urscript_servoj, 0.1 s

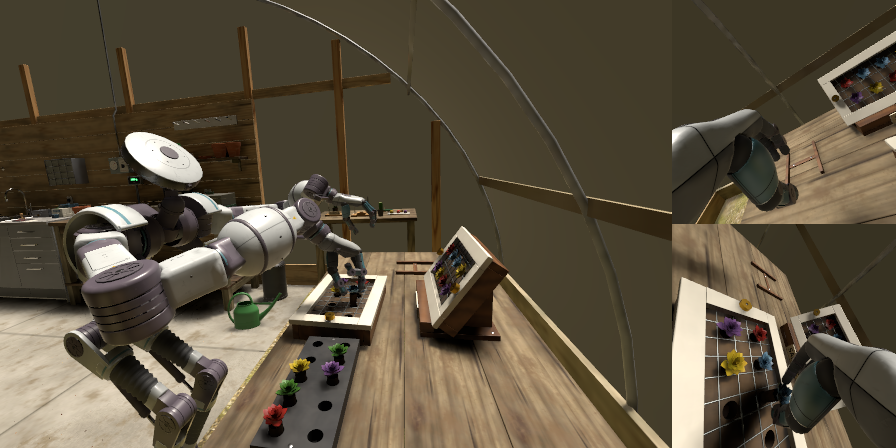R joints 121 41 -78 111 57 -74 22, 790 -69 99, 24 -26 -94, 74 67 0, 22, tips 22 29 153, 23 87 154, 9 55 85. L joints 111 66 -58 121 45 -80 60, 774 332 197, 34 5 -94, -93 -16 -34, 50, tips 21 -23 154, 33 -93 154, 9 -93 154. Torso joints 293. Base. Camera 951 -925 445, -22 96 -18, 98 21 -6
servoj([2.1198, 0.7152, -1.3616, 1.9367, 0.9963, -1.2965, 0.3926]) # right
rq_move(208) # right
set_thumb([0.022, 0.029, 0.153]) # right
set_index([0.023, 0.087, 0.154]) # right
set_middle([0.009, 0.055, 0.085]) # right
servoj([1.9379, 1.1591, -1.0180, 2.1129, 0.7842, -1.3902, 1.0434]) # left
rq_move(148) # left
set_thumb([0.021, -0.023, 0.154]) # left
set_index([0.033, -0.093, 0.154]) # left
set_middle([0.009, -0.093, 0.154]) # left
set_torso([0.293])
set_base([0.000, 0.000, 0.0000])

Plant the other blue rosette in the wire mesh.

servoj([2.1037, 0.7171, -1.3664, 1.9401, 0.9784, -1.2871, 0.3975]) # right
rq_move(241) # right
set_thumb([0.023, 0.032, 0.153]) # right
set_index([0.023, 0.084, 0.154]) # right
set_middle([0.009, 0.054, 0.086]) # right
rq_move(147) # left
set_middle([0.009, -0.094, 0.154]) # left
